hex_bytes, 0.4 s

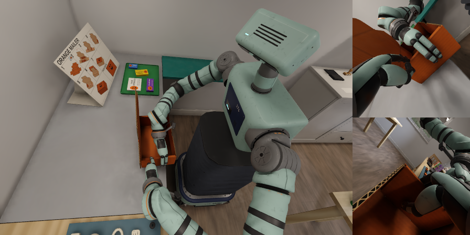R 38 690 294, 5 97 -25, 20 -26 -95, 13, tips 12 28 103, 18 53 105, 4 53 104. L -13 657 224, -13 97 22, 23 24 -94, 0, tips 27 -66 79, 25 -100 99, 5 -33 53. Base. Camera 1486, 11 78 62, 99 -14 0

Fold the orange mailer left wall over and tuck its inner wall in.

7FF85F6AE80080080095F7FD76980E8008808017FF87F80E7F47FD800800800800FFF8008008007F485180A800800800800800800
